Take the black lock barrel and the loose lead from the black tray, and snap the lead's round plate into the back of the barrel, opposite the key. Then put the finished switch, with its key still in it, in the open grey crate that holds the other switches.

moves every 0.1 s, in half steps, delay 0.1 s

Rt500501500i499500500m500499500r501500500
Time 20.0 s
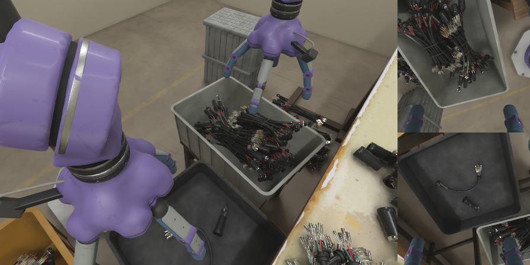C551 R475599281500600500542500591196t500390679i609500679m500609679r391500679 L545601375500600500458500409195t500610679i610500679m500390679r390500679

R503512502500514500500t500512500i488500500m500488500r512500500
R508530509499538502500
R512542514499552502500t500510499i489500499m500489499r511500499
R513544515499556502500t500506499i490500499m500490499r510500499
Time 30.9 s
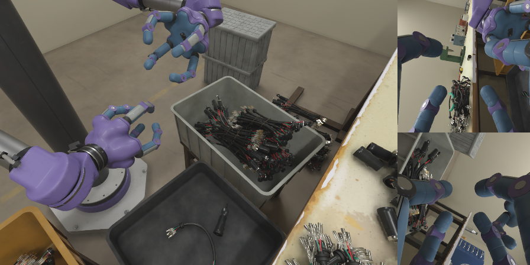C551 R464620354533540586557419516048t500466679i534499679m500534679r466498679 L478579370458500409424556535080t500550679i550500679m500450679r450500679

R528546461476518547500t500501500m500499500r501501500
R529542457474522546500r501501500
R528538451473526545500t500501500i499501500m501499500r501501500
R529532447472528542500r501501500
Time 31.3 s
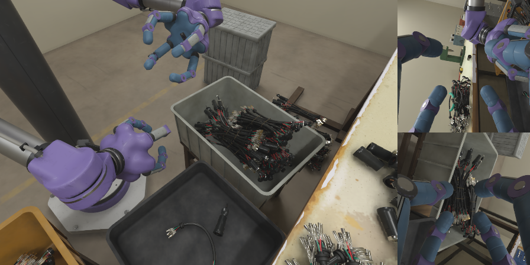C551 R470631344526564572583447517046t500468679i533499679m500533679r467499679 L478579370458500409424556535080t500550679i550500679m500450679r450500679

R527528443472530539500m500499500
R527522440469532537500
R528516435468534534500
R527510433469536529500
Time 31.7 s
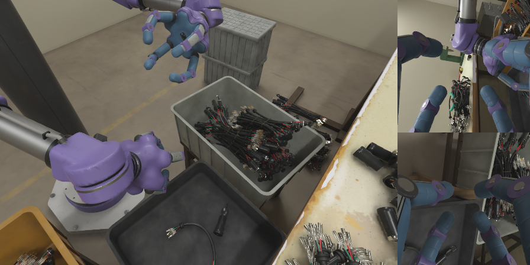C551 R476638331519583552597476503044t500468679i532500679m500532679r468500679 L478579370458500409424556535080t500550679i550500679m500450679r450500679

R527502430469538527500
R527496427466540524500
R528494425466542521500
R528498428465542518500
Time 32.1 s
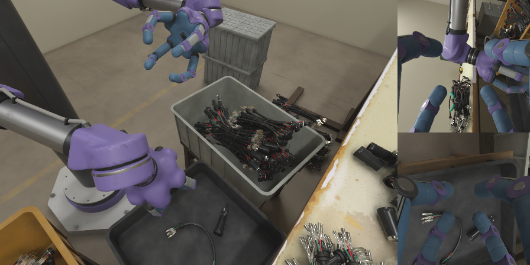C551 R481639314512596527597494478044t500468679i532500679m500532679r468500679 L478579370458500409424556535080t500550679i550500679m500450679r450500679

R525522439467534512500
R521550453473526509500
R510564475481514505500
R501562493
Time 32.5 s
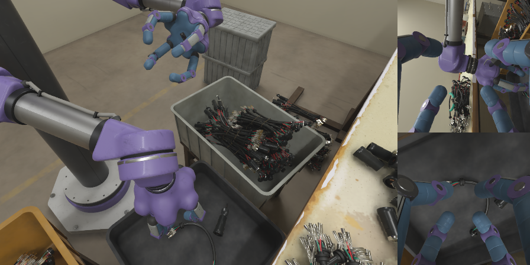C551 R487645301506600504590496456044t500468679i532500679m500532679r468500679 L478579370458500409424556535080t500550679i550500679m500450679r450500679

R496540502496500499500
R499514502
hold
R499502502
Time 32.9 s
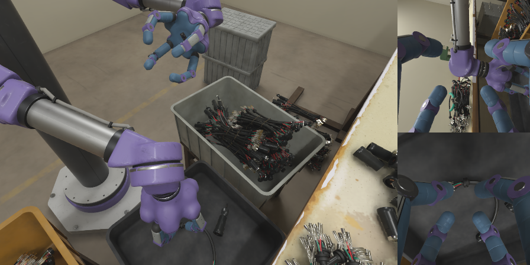C551 R486652300506600501590495456044t500468679i532500679m500532679r468500679 L478579370458500409424556535080t500550679i550500679m500450679r450500679

R500504500
R505520504500494500500
R508540506497488500500
R508548506497486500500
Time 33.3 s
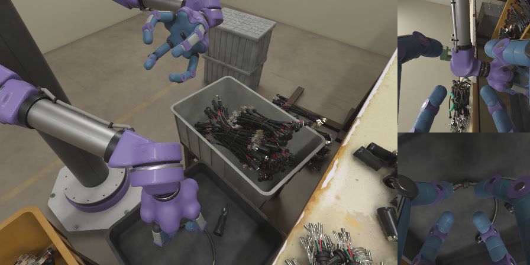C551 R487655301506600501591495459044t500468679i532500679m500532679r468500679 L478579370458500409424556535080t500550679i550500679m500450679r450500679

R508544506497490500500
R506536502497494500500
R504530501
R503522500
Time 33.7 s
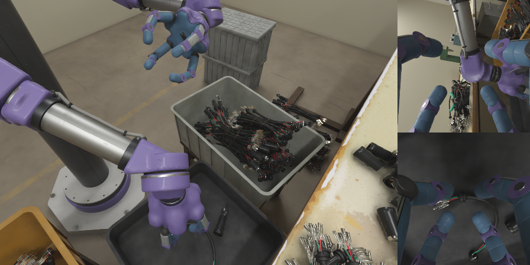C551 R488664302505600499593495465044t500468679i532500679m500532679r468500679 L478579370458500409424556535080t500550679i550500679m500450679r450500679

R500518500
R500510500
hold
R500508500501500498500
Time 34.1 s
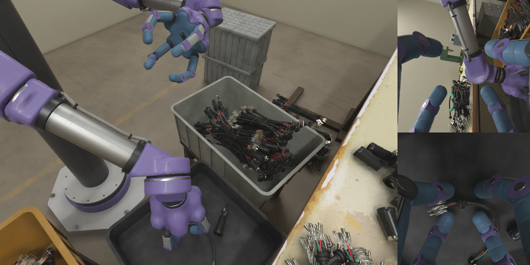C551 R489667302505600499594495465044t500469678i532500679m500532679r468500679 L478579370458500409424556535080t500550679i550500679m500450679r450500679

R497508500t500499501
hold
hold
R496506502t500503501i495500500m500495500r505500500
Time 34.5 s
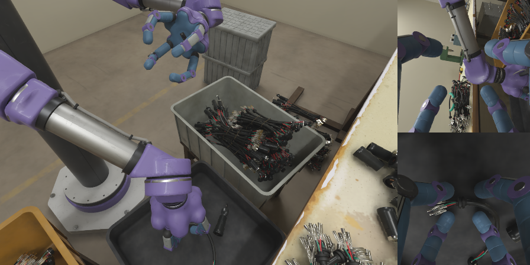C551 R489667302505600500594495465043t500469678i532500679m500532679r468500679 L478579370458500409424556535080t500550679i550500679m500450679r450500679

R495506503i494500500
R495506503t500504501i494500500m500495500r506500500
Rt500504501i494500500m500495500r506500500
Rt500505500i494500500m500495500r506500500
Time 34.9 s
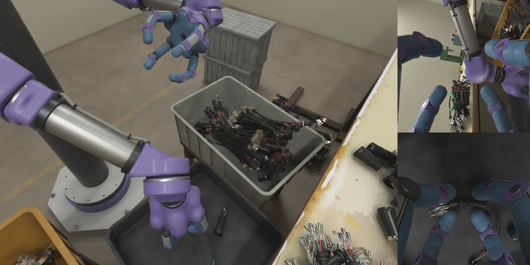C551 R488667302505600500594495465034t500473679i527500679m500527679r473500679 L478579370458500409424556535080t500550679i550500679m500450679r450500679

Rt500505500i494500500m500495500r506500500
Rt500505500i494500499m500494499r506500499
Rt500504501i494500500m500494500r506500500
Rt500499501i494500500m500495500r506500500
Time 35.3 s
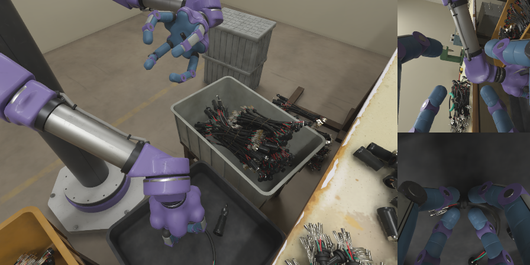C551 R488667302505600499594495465022t500480679i520500679m500521679r480501679 L478579370458500409424556535080t500550679i550500679m500450679r450500679

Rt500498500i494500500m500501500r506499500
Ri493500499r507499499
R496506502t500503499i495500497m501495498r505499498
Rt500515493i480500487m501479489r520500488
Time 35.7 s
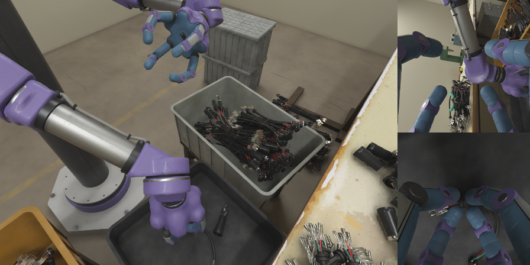C551 R488666302505600499594495465023t500478679i516500680m499520679r484500680 L478579370458500409424556535080t500550679i550500679m500450679r450500679

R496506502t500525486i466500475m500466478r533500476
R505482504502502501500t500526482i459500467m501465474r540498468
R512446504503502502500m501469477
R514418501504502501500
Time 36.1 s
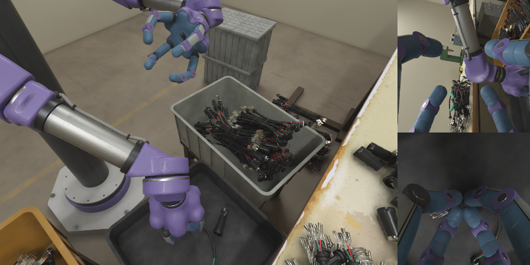C551 R489664302505600500593495464009t500484677i514500679m499512676r486502678 L478579370458500409424556535080t500550679i550500679m500450679r450500679

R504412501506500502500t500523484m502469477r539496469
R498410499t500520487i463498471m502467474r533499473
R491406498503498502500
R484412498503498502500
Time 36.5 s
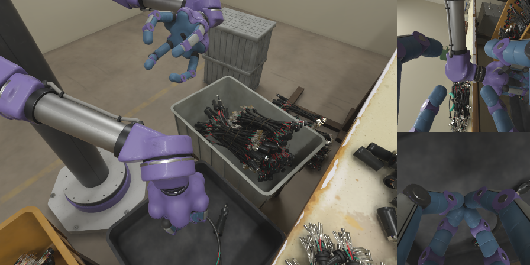C551 R490644303505600503593497464006t500486675i513502678m498512676r490501676 L478579370458500409424556535080t500550679i550500679m500450679r450500679

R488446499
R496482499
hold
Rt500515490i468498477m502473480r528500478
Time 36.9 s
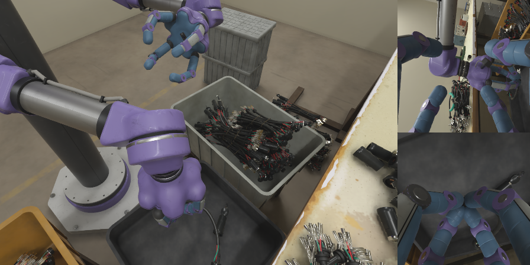C551 R488635302504600504594498465006t500486676i513501678m498512676r490501676 L478579370458500409424556535080t500550679i550500679m500450679r450500679

R500496500501498498500t500512493i472498481m502477484r525500482
R498478503504492488500
R492460507507484478500i471498480
R488448509511478470500t500514492i469498478m502476483r527501480
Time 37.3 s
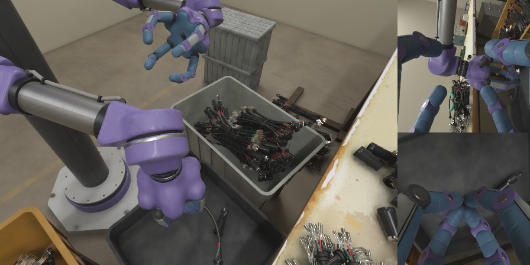C551 R488632303509599506595493469007t500485676i514501679m498512676r490500676 L478579370458500409424556535080t500550679i550500679m500450679r450500679

R490442510513476467500t500516489i465499474m502472479r531501476 L504502498
R489440511514474466500t500519487i462499470m502469475r534501472 L523506487500500497500
R490442510516474464500t500520487i461499469m502467474r535501471 L543508475498498496500
R491450508516474464500 L553508465498496496500
